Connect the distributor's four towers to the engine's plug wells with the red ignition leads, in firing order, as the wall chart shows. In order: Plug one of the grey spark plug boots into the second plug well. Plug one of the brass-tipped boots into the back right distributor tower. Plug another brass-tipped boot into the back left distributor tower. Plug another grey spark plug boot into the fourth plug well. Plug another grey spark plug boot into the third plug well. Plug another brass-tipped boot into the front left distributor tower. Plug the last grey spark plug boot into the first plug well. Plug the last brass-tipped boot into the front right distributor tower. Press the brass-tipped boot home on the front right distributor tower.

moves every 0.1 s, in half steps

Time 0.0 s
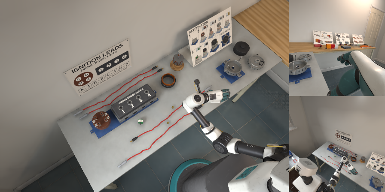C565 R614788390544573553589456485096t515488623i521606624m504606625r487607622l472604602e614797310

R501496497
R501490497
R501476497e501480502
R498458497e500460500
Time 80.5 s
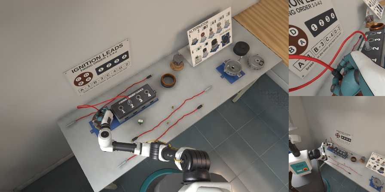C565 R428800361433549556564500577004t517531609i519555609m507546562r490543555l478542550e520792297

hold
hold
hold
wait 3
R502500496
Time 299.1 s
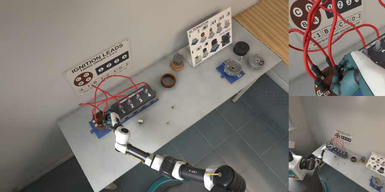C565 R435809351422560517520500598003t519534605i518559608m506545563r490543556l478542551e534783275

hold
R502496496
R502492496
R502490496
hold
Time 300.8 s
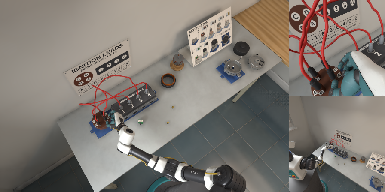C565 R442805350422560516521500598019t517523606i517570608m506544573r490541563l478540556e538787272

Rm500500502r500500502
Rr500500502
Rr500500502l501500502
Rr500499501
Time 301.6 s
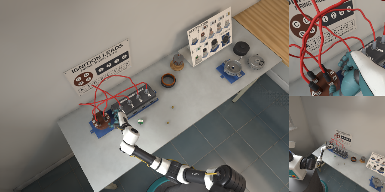C565 R449796348422560516521500598037t515511613i515583614m506544574r490540566l479539560e542790269

R545422474t499499501
R537432477
R524452482t501500500
R512474490t501500500
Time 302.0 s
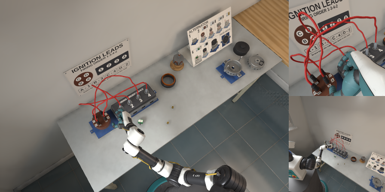C565 R455785344422560516520500598037t515511613i515583615m506544574r490540566l479539560e544791266

hold
R501496497
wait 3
R500494496
hold
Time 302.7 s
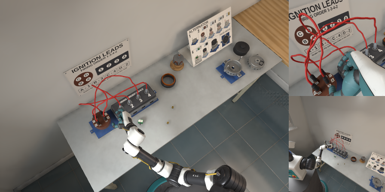C565 R455785344422560516520500598037t515511614i515583615m506544574r490540566l479539560e544791265

hold
hold
R532502506498502501500t500498503i500504506
R563508514498504501500t500493510i500508511
R593510520498506501500t499493510
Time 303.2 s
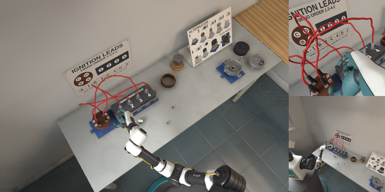C565 R461785345422560517522501598043t515508618i515588621m506544574r490540566l479539560e548793266

R605508517501506502500t500495506
R610502509t501499502
R610498499t501499501
R602490490500498500500
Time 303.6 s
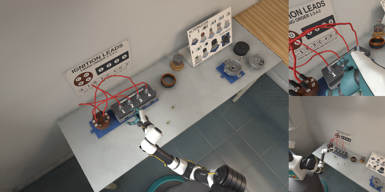C565 R481787348422559519524501597049t516504624i515591626m506544574r490540566l479539560e566799270

R593488482501496497500t499499500
R573486477501494497500
R556486476501494497500
R530490484
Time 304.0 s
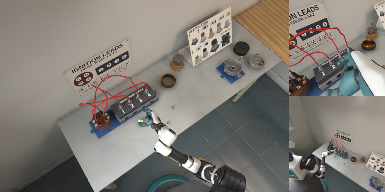C565 R497785344422560517521500598050t515503624i515591626m506544574r490540566l479539560e584801273

hold
R498498497
hold
R499498498
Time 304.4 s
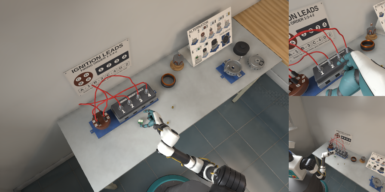C565 R498784343422560516521500598050t515503624i515591626m506544574r490540566l479539560e586801273

hold
hold
R499498498
R499500498
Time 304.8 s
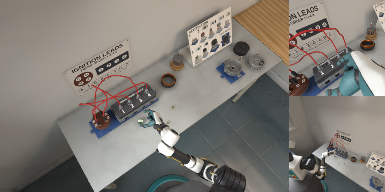C565 R499784343422560516521500598050t515503624i515591626m506544574r490540566l479539560e586801273

hold
R499498498
hold
hold
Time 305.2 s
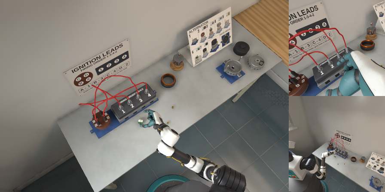C565 R499785343422560516521500598050t515503624i515591626m506544574r490540566l479539560e586801273

hold
hold
hold
hold
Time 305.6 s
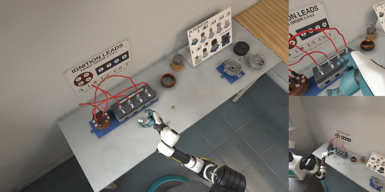C565 R499785343422560516521500598050t515503624i515591626m506544574r490540566l479539560e586801273

done
